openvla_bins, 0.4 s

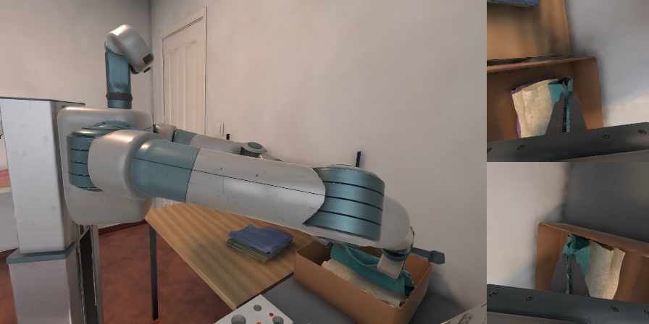R 476 332 730, 46 61 65, -57 76 -31, 6. L 354 300 871, 49 63 61, 57 -76 32, 7. Base. Camera 564, 4 -98 -19

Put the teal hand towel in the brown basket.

114 146 121 112 124 148 10 114 147 121 112 124 147 11 128 128 128
